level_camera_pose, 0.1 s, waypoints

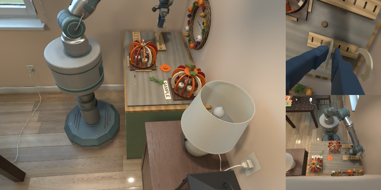R 177 757 1315, -4 100 0, -9 0 100, 13. Base. Camera 1755, 5 77 63, 100 -6 0
R544689579496600500491500600013 B500500500

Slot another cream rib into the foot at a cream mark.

R544693579496600499492500600012 B501500500
